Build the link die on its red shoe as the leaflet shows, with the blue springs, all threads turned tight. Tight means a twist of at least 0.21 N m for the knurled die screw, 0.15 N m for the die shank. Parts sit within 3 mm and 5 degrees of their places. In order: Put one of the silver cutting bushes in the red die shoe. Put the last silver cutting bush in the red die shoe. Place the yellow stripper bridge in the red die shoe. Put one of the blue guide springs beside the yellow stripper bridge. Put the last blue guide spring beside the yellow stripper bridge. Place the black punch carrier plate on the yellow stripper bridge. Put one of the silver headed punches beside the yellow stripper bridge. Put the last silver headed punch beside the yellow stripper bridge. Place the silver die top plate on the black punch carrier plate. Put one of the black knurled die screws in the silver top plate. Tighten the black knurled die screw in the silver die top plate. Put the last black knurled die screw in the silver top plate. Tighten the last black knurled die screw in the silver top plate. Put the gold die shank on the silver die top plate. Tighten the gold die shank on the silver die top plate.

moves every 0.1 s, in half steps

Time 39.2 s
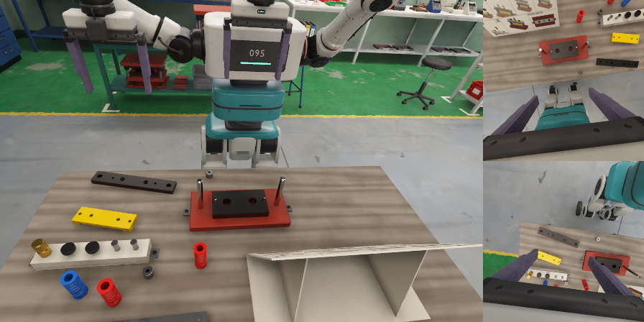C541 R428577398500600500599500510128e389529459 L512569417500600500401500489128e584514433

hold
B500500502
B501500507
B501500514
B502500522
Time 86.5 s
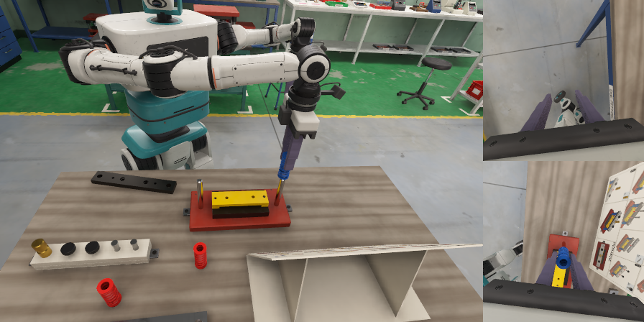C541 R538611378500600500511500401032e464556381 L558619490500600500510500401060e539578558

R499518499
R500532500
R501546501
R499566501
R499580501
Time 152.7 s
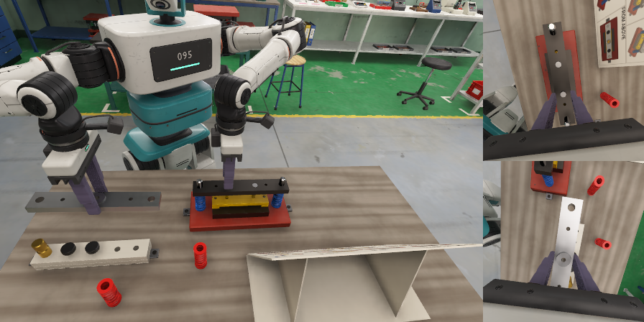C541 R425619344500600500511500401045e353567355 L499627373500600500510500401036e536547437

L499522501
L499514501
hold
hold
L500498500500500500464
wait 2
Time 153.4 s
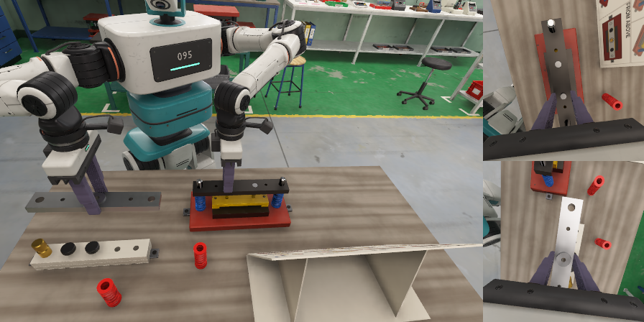C541 R425619344500600500511500401045e353567355 L499630373500600500510500401036e536549437

hold
hold
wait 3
L500502500
L500502500497500500500
L500502500494500500500
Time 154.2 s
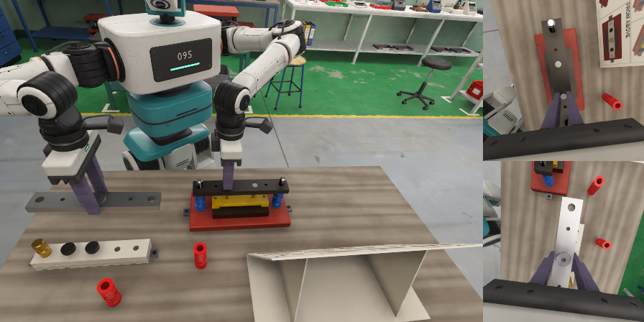C541 R425619344500600500511500401045e353567355 L499630373500600500510500401014e536549437

L501502501
L501502501497498500500
L500500500496498498500
L501498501494500500500
L501498501
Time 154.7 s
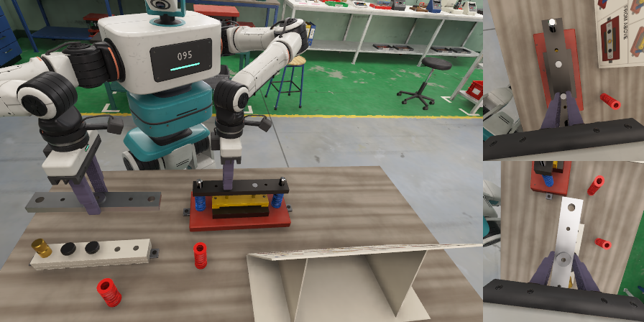C541 R425619344500600500511500401045e353567355 L499630373501600495511495401014e538548439

L500500500497500500500
hold
L500500500500500500500
L500500500503500500500
L500500500503500500500
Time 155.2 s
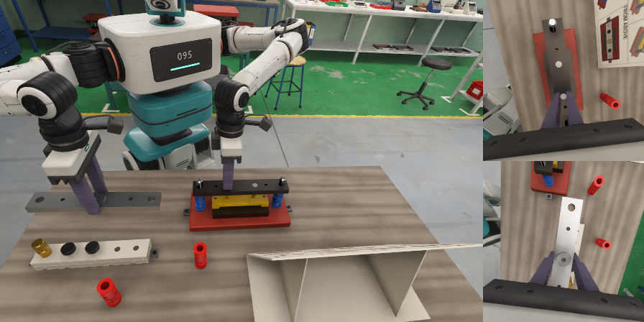C541 R425619344500600500511500401045e353567355 L499630373500600495511495401014e538548439

L500500500503500500500
hold
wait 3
L501500501500500500515
hold
hold
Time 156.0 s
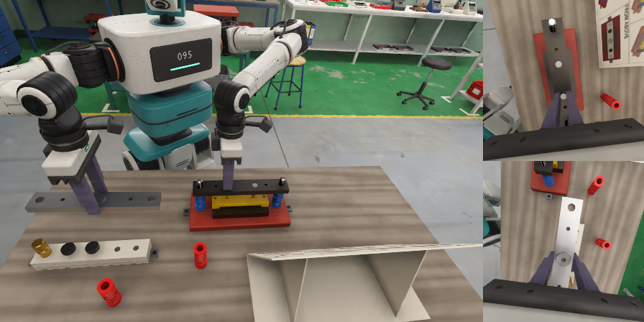C541 R425619344500600500511500401045e353567355 L499631373500600496511496401014e538548438

hold
hold
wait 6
L500496500
L499482501503500500500
R501494501 L501468507508500501531
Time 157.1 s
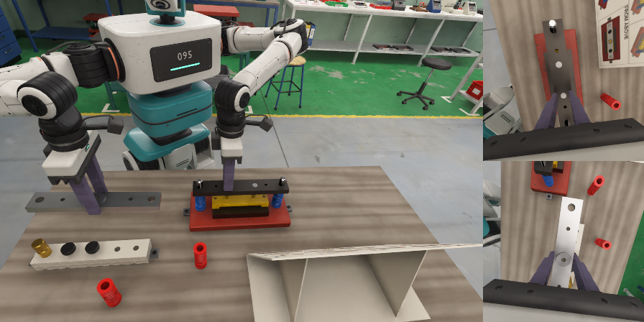C541 R425619344500600500511500401045e353567355 L499629373500600497511497401029e537548438

R510484505 L511460525
R525470510 L526458547
R555464520499500499500 L541466570
R583466531e575476455 L550476587e558470577
R598474536500500497500e589472453 L553486592
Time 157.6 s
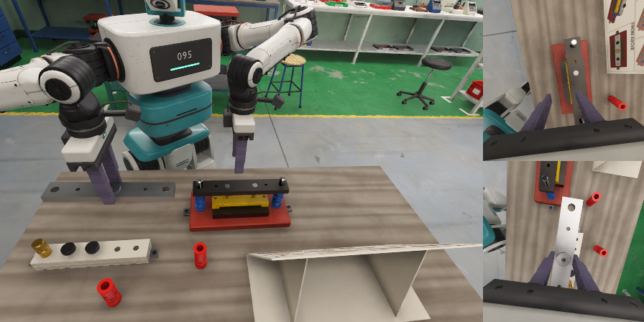C541 R437613348500600500510500401045e364564348 L507620388500600499511499401060e547541451

R603480537e599474458 L551490594
R604488539500500497500e604482464 L552494595
R604492539e604482472 L554498597
R604494539500500497500e604482482 L554500597
R603496537e603488489 L551500597
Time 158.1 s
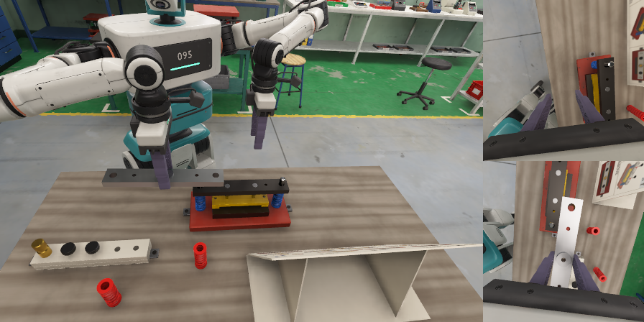C541 R465611358502600500510500400045e393558340 L521618413500600499511499401060e560539477

R603500537500500494500e603490499 L552500595
R604504539e599490506 L554502597
R601506539 L554502597
R601510539 L552502595
R598518536 L552504595
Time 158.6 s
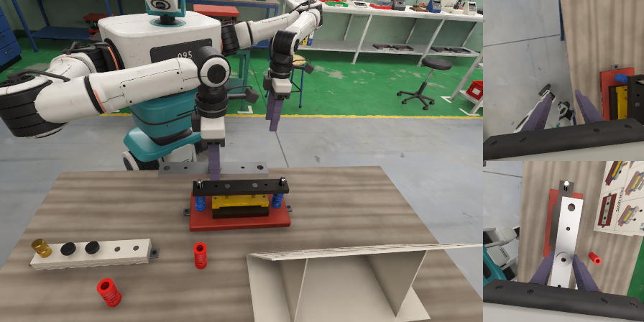C541 R493613369503600501510500400045e421556342 L535618439500600499511499401060e564547509

R593526533 L552504595
R568530523 L552502595
R539530514 L552502595
R517520504 L552502595
R503510500 L552500595
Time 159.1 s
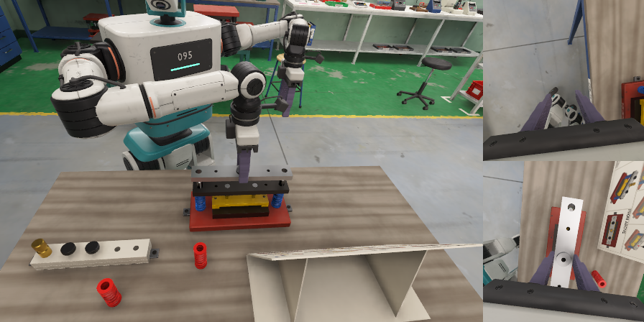C541 R509621374504600500510500401045e436560347 L549619465500600499511499401060e556563539

L552500595
R499498499 L551500591
L540498572e459544539
L527498548
L513500523
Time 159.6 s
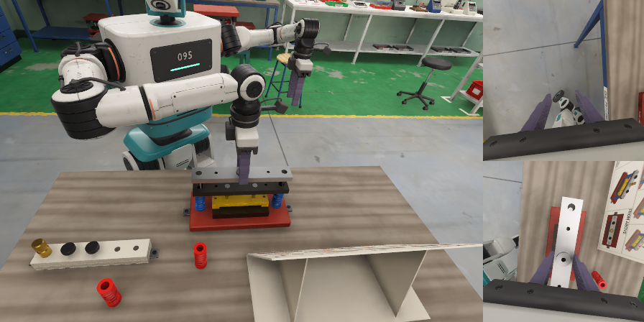C541 R509621374504600500510500400045e436560347 L561618485500600499511499401060e543577554

L505500509
L501500501
hold
R500498500
R500504500500498500500
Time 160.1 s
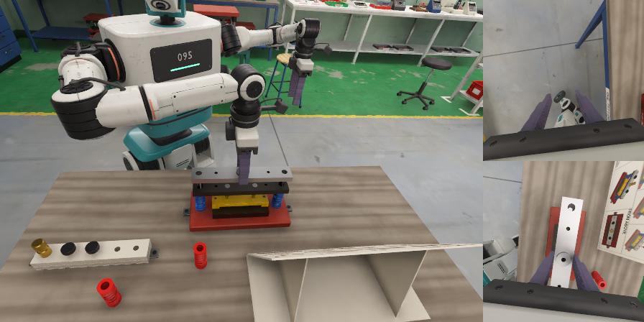C541 R509621374504600500510500400045e436560347 L561619486500600500511500401060e543577554

R500514500
R500522500
R499526501
R499528501
R500526500
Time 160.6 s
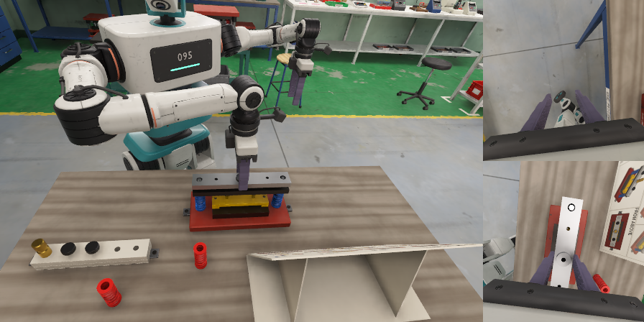C541 R509628374504600500511500401045e436564347 L561619486500600500511500401060e543577554

R500514500
hold
R499498501
hold
R499500501501500499513
hold
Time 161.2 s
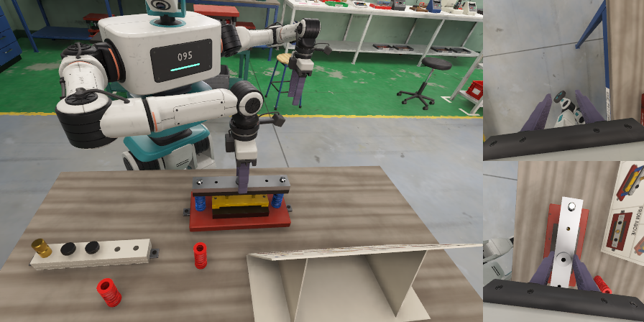C541 R509630374504600500511500401045e436565347 L561619486500600500511500401060e543577554

hold
hold
hold
hold
R501498499
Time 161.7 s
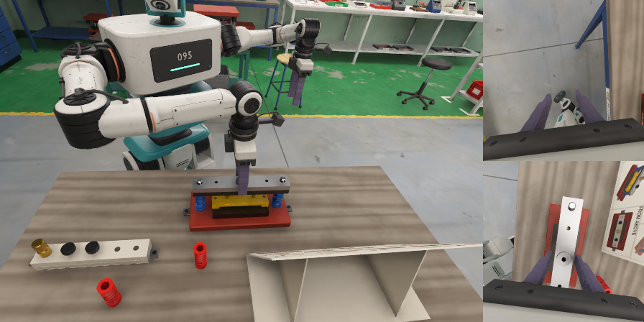C541 R509630374504600501511500401058e436565346 L561619486500600500511500401060e543577554

R501482499
R499462499
R493450498
R482450492499500501494
R453462477
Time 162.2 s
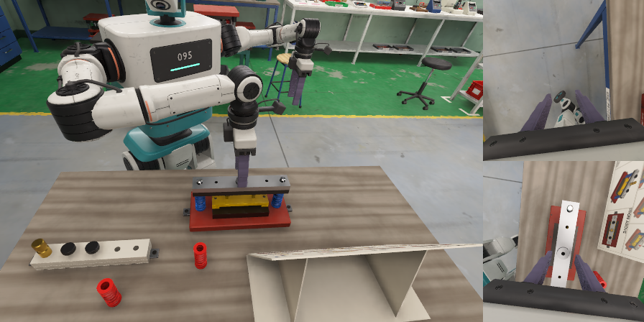C541 R507621373504600500511500401058e434560346 L561619486500600500511500401060e543577554

R423476464
R405490456500500503500e407492470
R401498454
R401506454
R399510453501500504500
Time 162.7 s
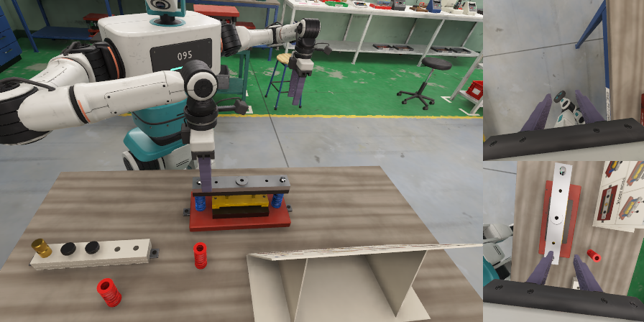C541 R483618362504600500511499401052e409560339 L561619486500600500511500401060e543576554

R399514453
R399516453
R401520452498500504500
R402522453
R402524456501500504500
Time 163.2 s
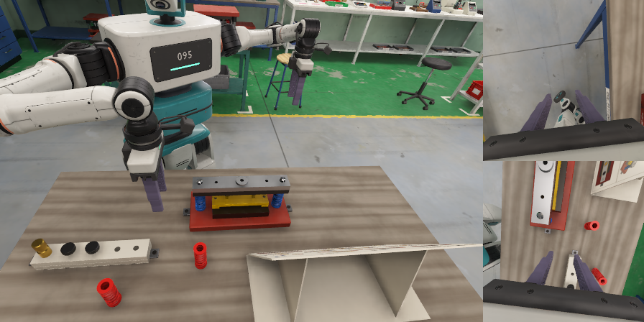C541 R456623349502600500511499401052e380564341 L561619486500600500511500401060e543576554

R402526456
R404530455500500503500
R406536455
R408542456
R413548459
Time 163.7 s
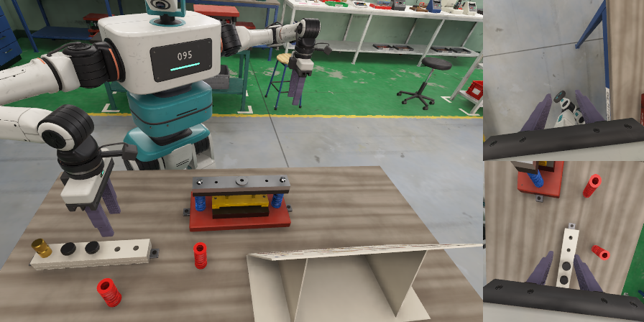C541 R429632337501600500511500401052e356569353 L561619486500600500511500401060e543576554

R431558468
R452566476
R475562487
R492550497499500501500
R500532500
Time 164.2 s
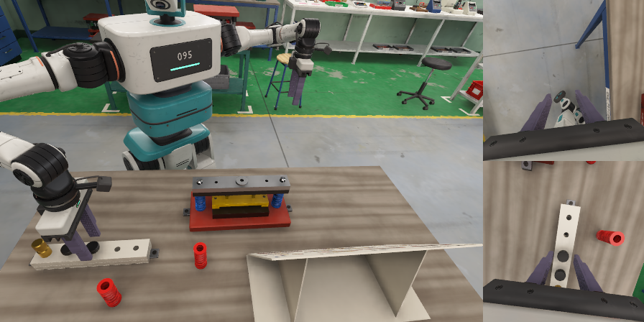C541 R418648332500600500511500401052e349570359 L561619486500600500511500401060e543576554

R501516501
hold
hold
hold
R500500500500500500467
hold
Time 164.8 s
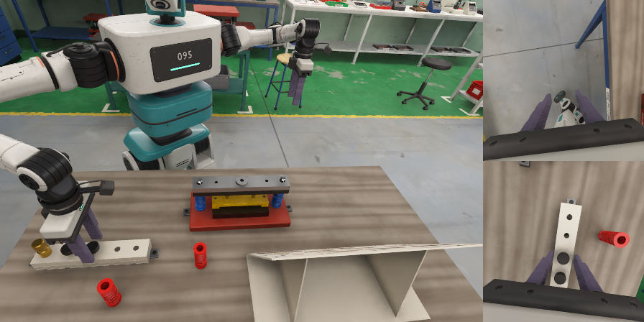C541 R418650332500600500511500401052e349570359 L561619486500600500511500401060e543576554

hold
hold
hold
hold
R500490500
R500472500
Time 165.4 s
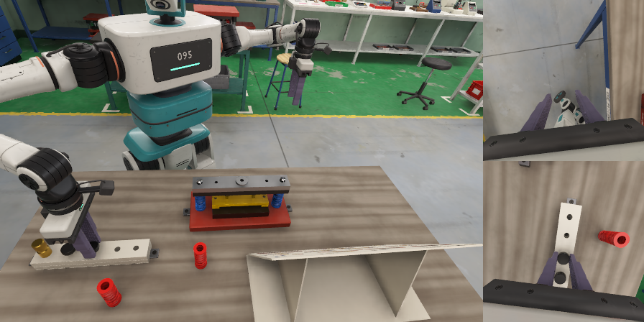C541 R418649332500600500511500401029e349570359 L561619486500600500511500401060e543576554

R504450502500498500500
R511434504500494500500
R529428512500478500500
R558434523501456501500
R579442532501440501500e561486451 Le501500499
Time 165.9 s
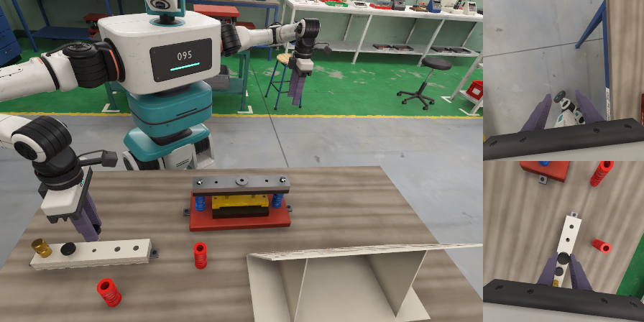C541 R425632334500600500528500404029e353569355 L561619486500600500511500401060e543576554

R590452535500432500500
R594460537500428500500
R595466541500428500500
R597468540501428499500
R597472540501426499500
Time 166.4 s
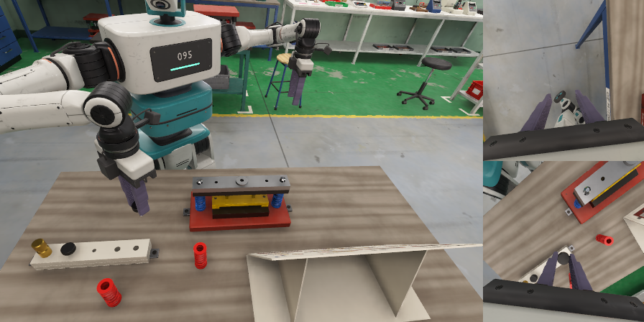C541 R450621345499600500582500443029e376565343 L561619486500600500511500401060e543577554

R598476539501426499500e602478476
R598478539500426500500
R597480540499426499500
R598482541500426497500
R597484540500426497500
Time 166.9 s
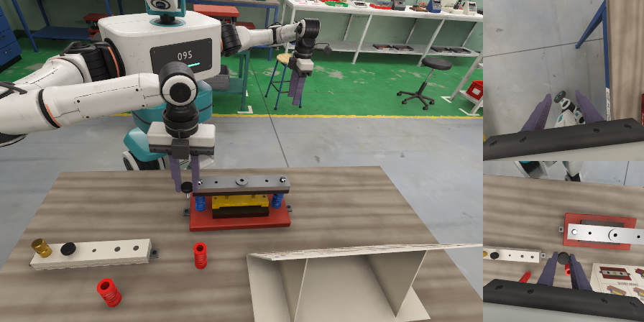C541 R477615356499600500599501511029e406560339 L561619486500600500511500401060e543577554

R597484540501426499500
R598486539500426497500
R598490539500426497500
R597494540499426499500
R597496540499426499500
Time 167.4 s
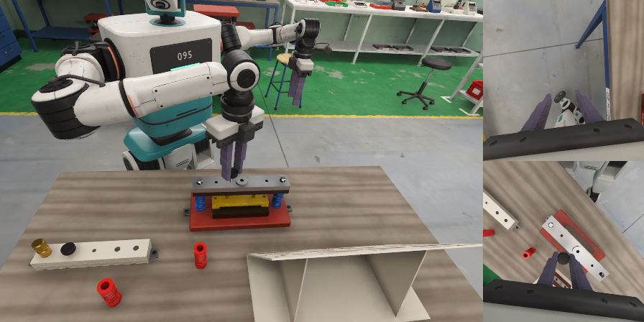C541 R504612367499600500569500573029e434559346 L561619486500600500511500401060e543577554

R595500538500426497500
R596506536500428497500
R579516529499440499500
R551526519497460497500
R525526507499480496500
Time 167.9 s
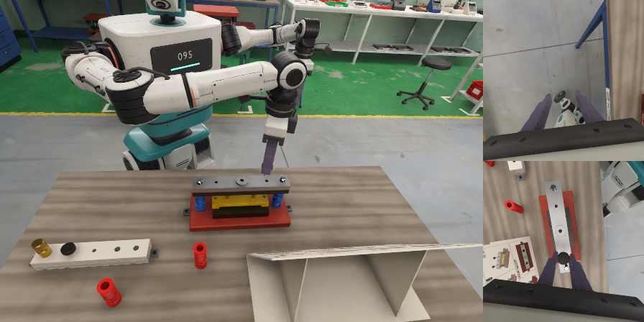C541 R526615376499600500517500598029e454559359 L561619486500600500511500401060e543577554

R508516501
R501508499
hold
hold
R499500499
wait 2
